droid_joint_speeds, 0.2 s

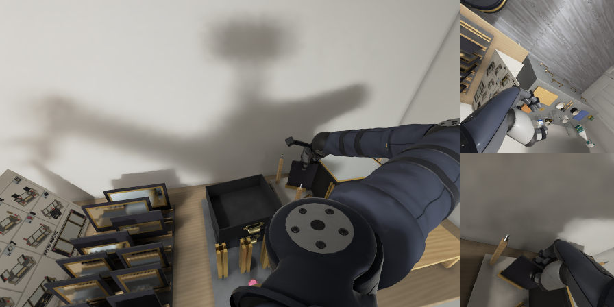R joints 76 123 -109 91 53 -33 73, 166 -791 147, 4 -5 -100, 26 -96 6, 1, tips 16 38 124, 24 54 126, 7 54 125, -10 43 56, -22 42 51. L joints 119 28 -114 96 69 -79 -84, 659 197 415, 89 44 -14, 12 6 99, 36, tips 15 -21 124, 24 -73 125, 7 -72 125, -10 -40 66, -21 -39 59. Torso joints 760. Base. Head -60 36. Camera 94 -76 687, 41 -70 -59, -86 -51 0

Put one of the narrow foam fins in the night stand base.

[0.04, -0.02, -0.08, 0.01, -0.12, 0.00, 0.10, 1.00, 0.000, 0.000, 0.000, 0.000, 0.000, 0.000, 0.000, 0.000, 0.000, 0.000, 0.000, 0.000, 0.000, 0.000, 0.000, 0.01, 0.01, 0.00, 0.01, 0.00, 0.00, 0.01, 0.62, 0.000, 0.000, 0.000, 0.000, 0.000, 0.000, 0.000, 0.000, 0.000, 0.000, 0.000, 0.000, 0.000, 0.000, 0.000, 0.000, 0.000, 0.000, 0.00, 0.00, 0.00]
